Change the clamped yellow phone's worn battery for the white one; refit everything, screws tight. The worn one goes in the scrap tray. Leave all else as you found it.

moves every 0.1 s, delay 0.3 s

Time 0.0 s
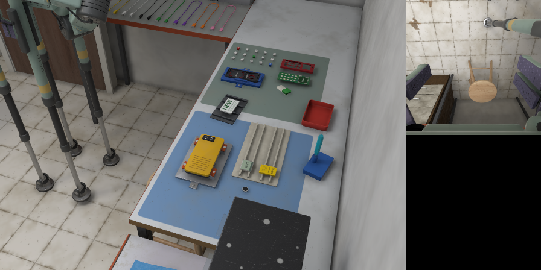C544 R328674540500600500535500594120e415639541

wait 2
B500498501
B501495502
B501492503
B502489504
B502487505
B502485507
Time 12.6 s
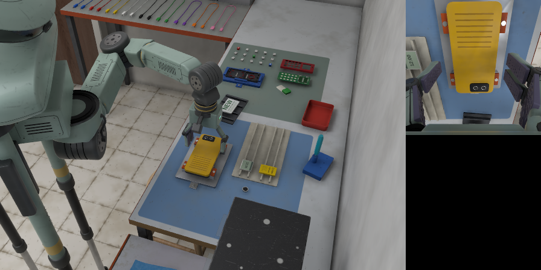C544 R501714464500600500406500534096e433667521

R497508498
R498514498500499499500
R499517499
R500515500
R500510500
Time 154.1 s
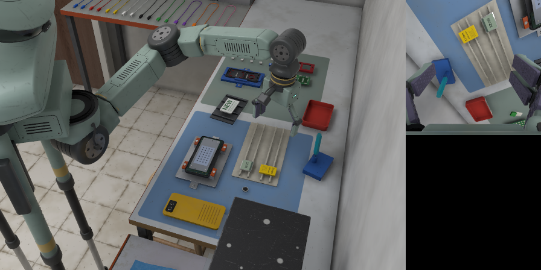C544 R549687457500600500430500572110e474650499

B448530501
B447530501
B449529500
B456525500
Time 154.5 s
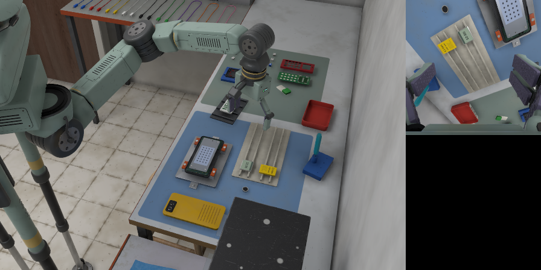C544 R526687465500600500430500572110e450650508

B466519500
B477513500
B491505500
B499502500
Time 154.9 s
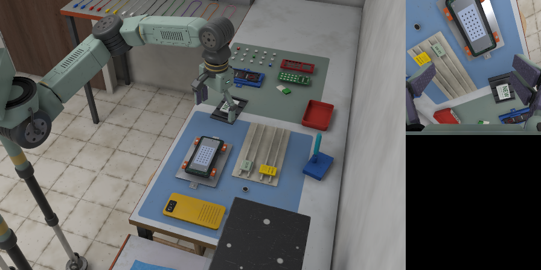C544 R507687472501600500430500572110e433650513

B502502499
B502505498
B501508497
B501511496
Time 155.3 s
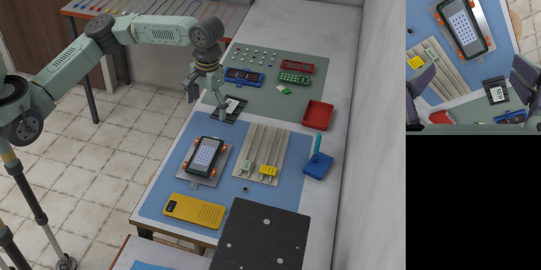C544 R503687473500600500430500572110e427650516

B502513495
B503516494
B503518494
B504520493
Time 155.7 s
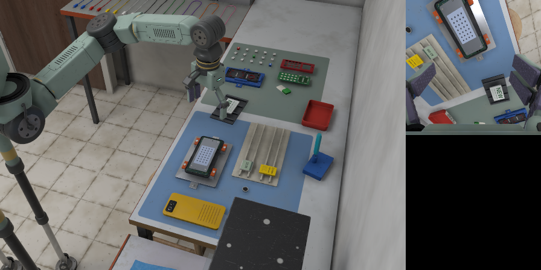C544 R503687475500600500431500573110e428650519

B504522492
B505524491
B505527490
B506528490
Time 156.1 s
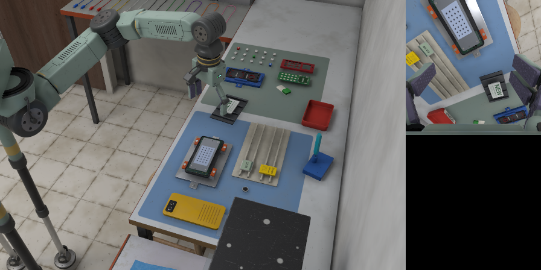C544 R504687480500600500432500574110e429650523

B506530489
B506532489
B507534488
B507536487
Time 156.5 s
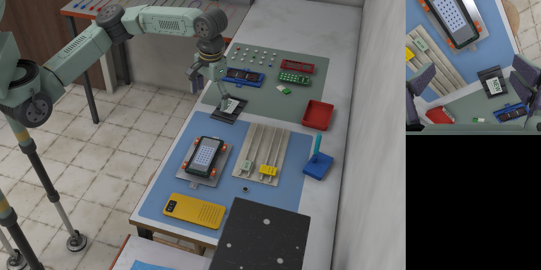C544 R505687486500600500435500576110e431650532

B508537486
B508538486
B508539486
B508541485
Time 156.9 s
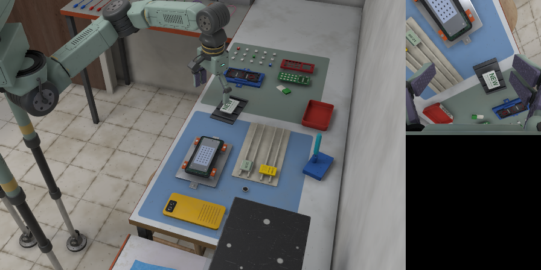C544 R507687494500600500438500578110e435650542

B509542484
B509543484
B509545484
B509545484
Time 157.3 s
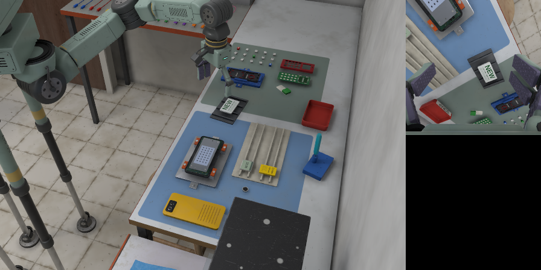C544 R509687503500600500441500581110e439650554

B510546483
B509546483
B510547483
B510547483
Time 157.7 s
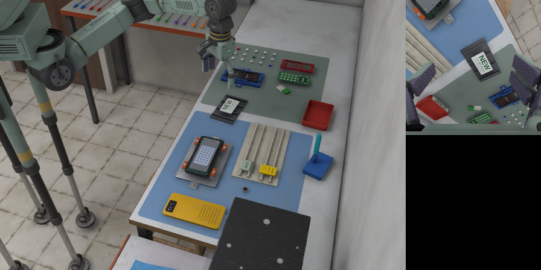C544 R513687513500600500445500584110e445650567

B510548483
B509547483
B509547483
B510548482
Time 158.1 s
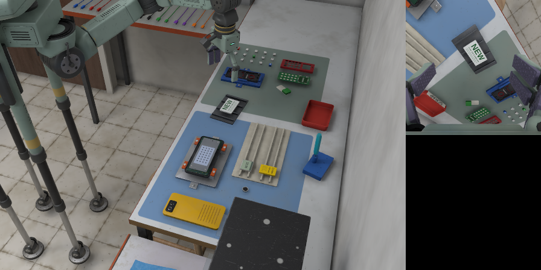C544 R518687524500600500450500587110e454650584

B510546483
B510547483
B509546483
B509544484
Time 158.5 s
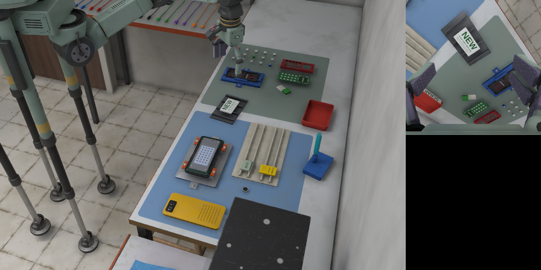C544 R522687535500600500454500589110e462650597

B509543484
B509544484
B509542484
B509541485
